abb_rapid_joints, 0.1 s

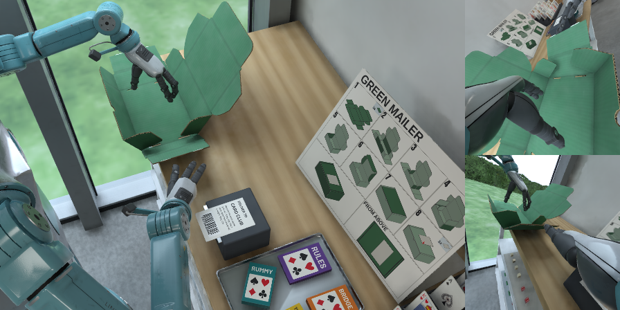R joints 28 57 -54 127 34 -39 49, 389 -121 867, -2 41 -91, 90 40 16, 29, tips 55 104 75, 27 143 97, 4 153 102. L joints 44 34 -31 90 66 -76 -30, 527 196 890, -3 0 -100, -53 85 2, 94, tips 15 8 124, 21 -101 126, 4 -101 125. Torso joints 317. Base. Camera 96 -745 1908, 37 49 -79, 80 -60 -1
T_ROB_R: MoveAbsJ [28.0,57.2,-54.4,127.0,33.7,-38.9,48.8], vmax, fine, tool0;
T_ROB_R: g_MoveTo 29.1;
T_ROB_R: Set_thumb [55.3,104.0,74.6];
T_ROB_R: Set_index [26.6,143.0,97.3];
T_ROB_R: Set_middle [4.3,153.2,102.1];
T_ROB_L: MoveAbsJ [43.9,34.0,-31.3,90.4,65.6,-76.1,-30.1], vmax, fine, tool0;
T_ROB_L: g_MoveTo 94.0;
T_ROB_L: Set_thumb [15.1,7.6,124.4];
T_ROB_L: Set_index [20.8,-101.3,125.6];
T_ROB_L: Set_middle [3.9,-101.4,125.5];
Set_torso [317.0];
Set_base [0.0,0.0,0.0];

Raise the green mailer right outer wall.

T_ROB_R: MoveAbsJ [23.9,55.0,-49.8,125.8,30.1,-37.3,56.6], vmax, fine, tool0;
T_ROB_R: g_MoveTo 29.0;
T_ROB_R: Set_thumb [55.1,104.0,74.6];
T_ROB_R: Set_middle [4.4,153.2,102.4];
T_ROB_L: MoveAbsJ [42.5,35.6,-29.6,96.1,62.2,-79.8,-12.7], vmax, fine, tool0;
T_ROB_L: g_MoveTo 96.0;
T_ROB_L: Set_thumb [15.1,9.8,123.9];
T_ROB_L: Set_index [20.8,-103.2,125.1];
T_ROB_L: Set_middle [4.2,-102.8,125.3];
Set_base [0.0,0.2,0.0];
